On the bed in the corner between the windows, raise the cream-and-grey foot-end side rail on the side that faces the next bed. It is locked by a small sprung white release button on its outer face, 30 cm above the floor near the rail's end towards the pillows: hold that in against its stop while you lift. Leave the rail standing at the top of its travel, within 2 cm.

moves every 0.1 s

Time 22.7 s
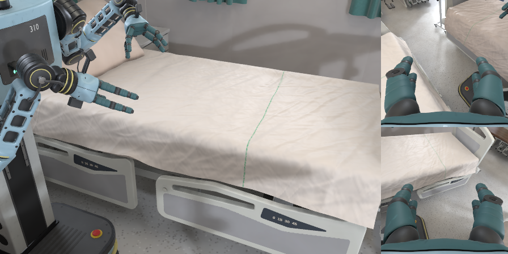C531 R454604465566553553567490427112t519434631i519566631m481566631r481434631e373635418 L464603557538558428412501453112t519566631i519434631m481434631r481566631e384618599

R499500500 L499499500t500499500i500502500m500498499r500498500
Lt500491501i500503500m500487494r500497500
R499499499 Lt500479504i500515504m500484491r500485504
R499499499 Lt500471504i500518505m500484491r500482505
L499500499t500473501i500518504m500485489r500482504
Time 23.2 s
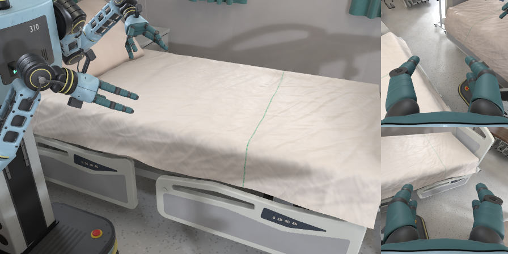C531 R454604465566553553567490427112t519434631i519566631m481566631r481434631e374635418 L464603557538558428412500453077t519541635i519448635m481418623r481552635e384618599

Lt500480498i500517502m500489492r500482502
Lt500486496i500513501m500492494r500482501
Li500511500r500482500
Li500508499r500482499
Li500506499r500482498
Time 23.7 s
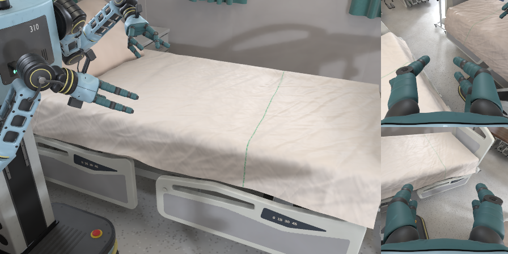C531 R454604465566553553567490427112t519434631i519566631m481566631r481434631e374635418 L464603557538558428412500453042t519523631i519465636m481408615r481526636e384618598

Lt500499500i500506499r500483497
Li500506498r500483496
Li500505498r500483495
Li500505498r500484494
Li500505498r500484493
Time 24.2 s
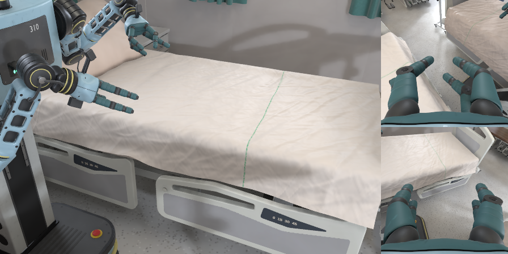C531 R454604465566553553567490427112t519434631i519566631m481566631r481434631e374635418 L464603557538558428412500453033t519523631i519473633m481408615r481502630e384618599

Li500505498r500485492
Lr500488492
L498499499r500492494
L498498499r500495494
Lr500496495
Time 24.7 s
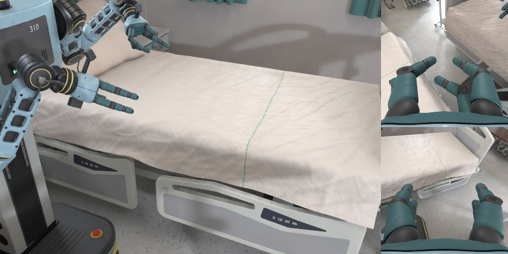C531 R454604465566553553567490427112t519434631i519566631m481566631r481434631e374635418 L464603557538558428412500453029t519523631i519477632m481408615r481487620e384618598

Lr500497495
Lr500497495
Lr500497495
Lr500497495
Lr500497495
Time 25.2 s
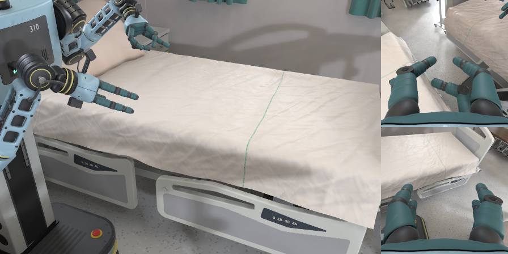C531 R454604465566553553567490427112t519434631i519566631m481566631r481434631e374635418 L464602557538558428412500453029t519523631i519477632m481408615r481483612e384618599

Lr500498495e491489506
Lr500498495e484478512
Lr500498495e479470515
Lr500499495e480468515
L503501500498499499500r500499495
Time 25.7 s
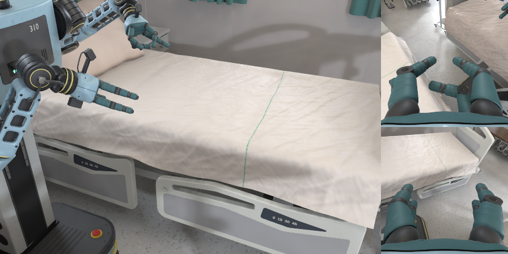C531 R454604465566553553567490427112t519434631i519566631m481566631r481434631e373634418 L464602557538558428412500453029t519523631i519477632m481408615r481480605e378610603

R499500500 L510504500495497498500r500499495e493491503
L521508500491494497500r500499495
R500500502 L530512500488491497500r500499495
R500499502 L538517501486488496500r500499495
R501499503 L543521502484486495500r500499495
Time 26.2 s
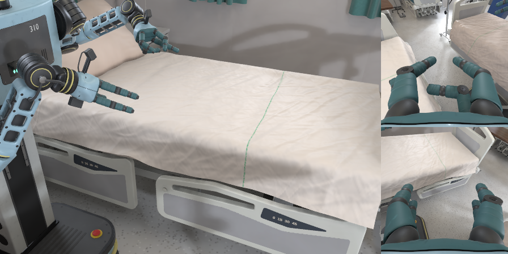C531 R454604466566553553567490427112t519434631i519566631m481566631r481434631e374635418 L476607557548545425417496444029t519523631i519477632m481408615r481479598e378610603

R501500503 L545525502484484494500r500500495
R501500504 L545528502484483494500r500500495
R501500505 L544531501485482495500r500500495
R501499506 L542534501486481495500r500500495
R501499506 L540536500487480495500r500500495e507524477
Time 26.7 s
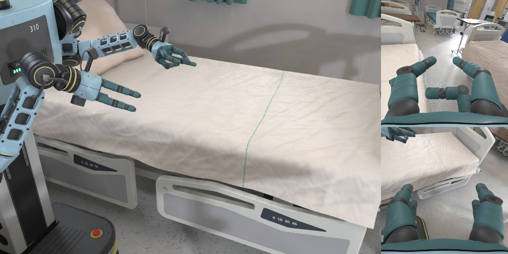C531 R455604468566553553567490427112t519434631i519566631m481566631r481434631e375634419 L496620558569524431432486427029t519523631i519477632m481408615r481478590e383620596

R502500506 L538537499488479495500r500500495e507524474
R502500506 L535537497489478496500r500501495e507525471
R502500506 L532538495490478496500
R502499507 L529538493491478497500
R502499507 L526538491492477497500r500500499
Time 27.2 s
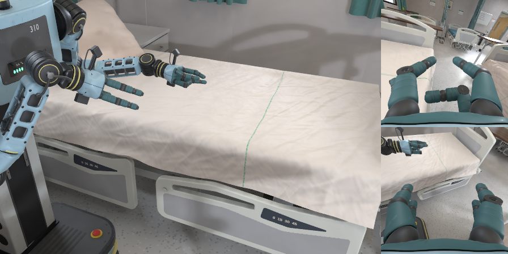C531 R457604471566553553567490427112t519434631i519566631m481566631r481434631e377634420 L511636558588510454457477413029t519523631i519477632m481408615r481479585e386631583

R502499508 L523537488493477498500
R502499508 L521536485493477498500
R502500508 L518534483494477499500
R502500508 L515533480495477499500
R502499508 L511532479496476500500
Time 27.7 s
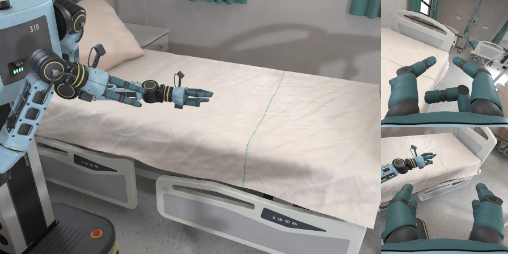C531 R458604474566553553567490427112t519434631i519566631m481566631r481434631e379634422 L520651552599505485487469406029t519522631i519477632m481408615r481479584e389639565

R502499508 L507531477496476500500
R502499508 L503530477497476501500
R502500508 L499529477498477502500
R502500508 L495527478499477503500
R502500507 L491526479500477504500
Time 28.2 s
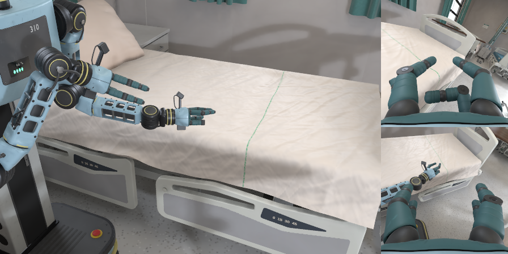C531 R460604478566553553567490427112t519434631i519566631m481566631r481434631e381634423 L521664543598507520521466408029t519523631i519477632m481408615r481479584e394641548

R502499507 L487525483501476505500e512498468
R502499507 L483526487502477505500e515498480
R502499507 L479526492504477506500e516499488
R501499507 L475526495505477506500e517499491
R501500506 L471526499505477506500e517500493
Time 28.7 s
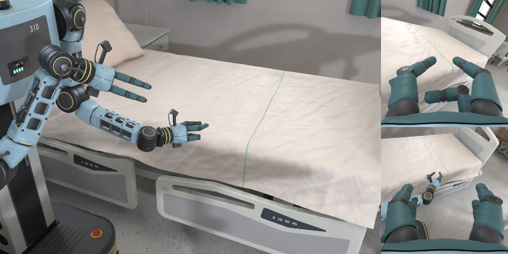C531 R461604481566553553567490427112t519434631i519566631m481566631r481434631e383633425 L512675539585512552553473420029t519523631i519477632m481408615r481479584e399641539

R501500506 L468526501506478507500e517499494
R501500505 L464525503506478507500e517499494
R501499505 L461524504507478508500e517498494
R501499504 L459522503507479508500e516498494
R500499503 L460519502506481507500e515498494
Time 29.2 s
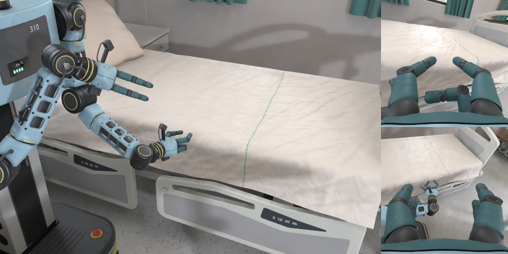C531 R462604483566553553567490427112t519434631i519566631m481566631r481434631e384633426 L496686541563513576577487438029t519523631i519477632m481408615r481479584e406640536

R500500502 L464515500505484506500e511497492
L470512499504488505500e509497493
R499499501 L480507499502492504500e506498495
R499499501
hold
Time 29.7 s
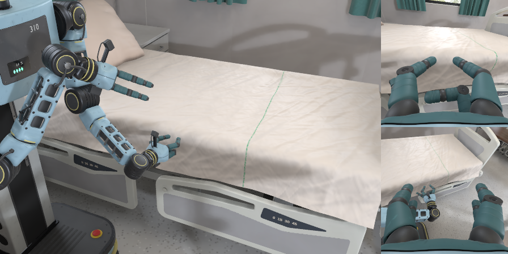C531 R462604483566553553567490427112t519434631i519566631m481566631r481434631e385633426 L486690540551513585586495449029t519523631i519477632m481408615r481479584e409639534

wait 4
R498499500 L500500501
hold
hold
L500499501
hold
hold
hold
R499500501 L499500500
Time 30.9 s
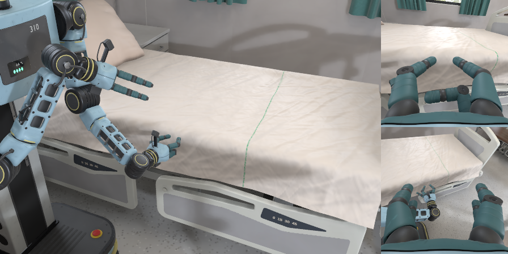C531 R462604483566553553567490427112t519434631i519566631m481566631r481434631e385633426 L486690541551513585586495449029t519523631i519477632m481408615r481479584e409639534

R499503501e500503500 L499503500e501503499
R499507501e500508500 L499507500e501507499
R499512500e500513500 L500512500e501513499
R499517500e501518500 L500517500e501518500
R499522500e500523500 L500522500e501522500
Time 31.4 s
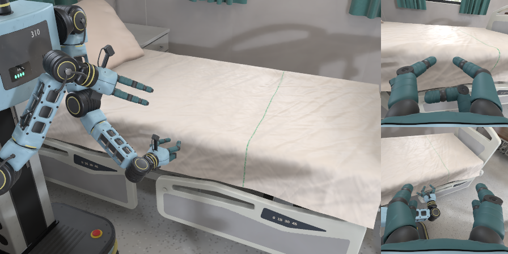C531 R462609483566553553567490427112t519434631i519566631m481566631r481434631e384637426 L486695541551513585586495449029t519523631i519477632m481408615r481479584e409643534

R499526500e498526500 L499526500e502525499
R499531500e496528499 L499531500e505525497
R499530500e496528499 L499531500e505525497
R499528500e498527500 L500528501e503525499
R499525500e500526500 L499525501e501525500
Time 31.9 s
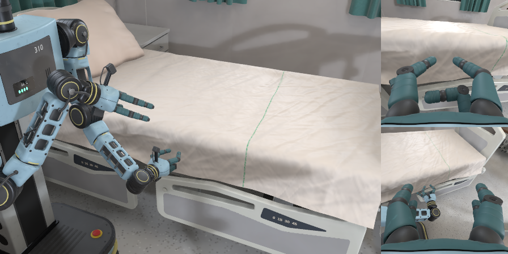C531 R462621483566553553567490427112t519434631i519566631m481566631r481434631e383648426 L486707541551513585586495449029t519523631i519477632m481408615r481479584e411654533

R499525501e500525500 L499525501e501525500
R499524501e501525500 L499524500e500525499
R499525500e500525500 L500525500e501525499
R499524500e501525500 L500524500e500525499
R499524500e501525500 L499524500e500526500
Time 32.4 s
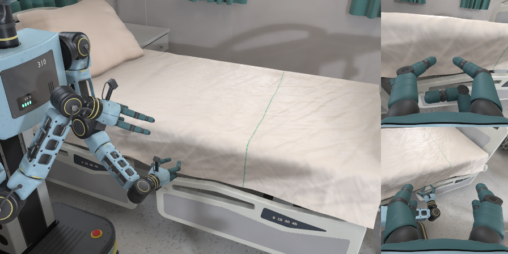C531 R461632483566553553567490427112t519434631i519566631m481566631r481434631e383659426 L486718541551513585586495449029t519523631i519477632m481408615r481479584e411664533

R499525500e500526500 L499525500e501526500
R499525500e500526500 L499525500e501526500
R499525500e501526500 L500524500e501526500
R500526501e500526500 L500525500e501526499
R500525501e501526500 L500525500e501526499
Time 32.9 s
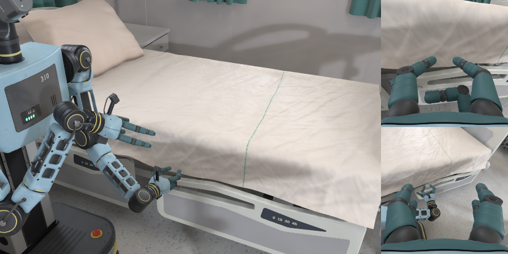C531 R462643483566553553567490427112t519434631i519566631m481566631r481434631e383670426 L486729541551513585586495449029t519523631i519477632m481408615r481479584e411675533

R499525501e501526500 L499525500e500526500
R499525500e500526500 L499525500e500526500
R499524500e500526500 L499525501e500526500
R499525500e500525500 L500525501e501525499
R499524500e501525500 L500524500e500525500
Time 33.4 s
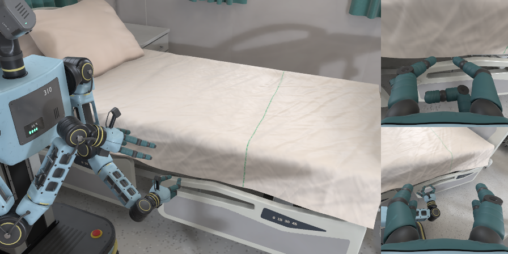C531 R461654483566553553567490427112t519434631i519566631m481566631r481434631e383681426 L486740541551513585586495449029t519523631i519477632m481408615r481479584e411686533

R499524500e501525499 L500524500e500526500
R499525500e500526499 L499525500e501526500
R500525500e500526500 L499525500e501526500
R500525501e500526500 L499525500e501525500
R499524501e501525500 L500524500e500525500
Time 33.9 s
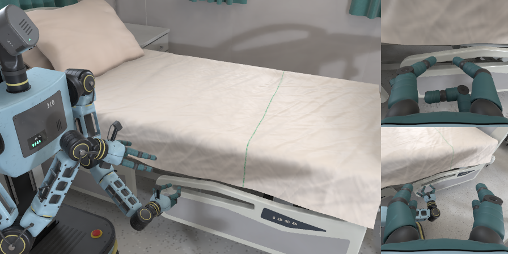C531 R462665483566553553567490427112t519434631i519566631m481566631r481434631e383692426 L486751541551513585586495449029t519523631i519477632m481408615r481479584e411698533

R499525500e500526500 L500525500e501525499
R499525500e500526500 L500524500e500526499
R499524500e501525500 L500523500e499526500
R499521500e504524500 L499520501e497527502
R499516500e505521501 L499517501e496524502
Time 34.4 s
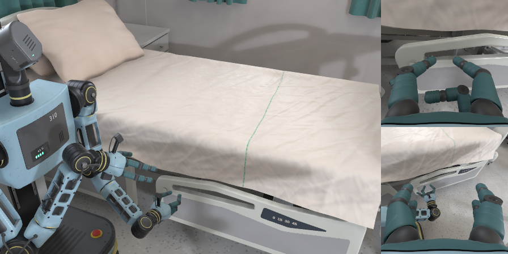C531 R461675483566553553567490427112t519434631i519566631m481566631r481434631e384703426 L486761541551513585586495449029t519523631i519477632m481408615r481479584e410709534

R500511500e504514501 L499511501e498517501
Re502507500 L500506500e500508500
hold
hold
hold
L505503510
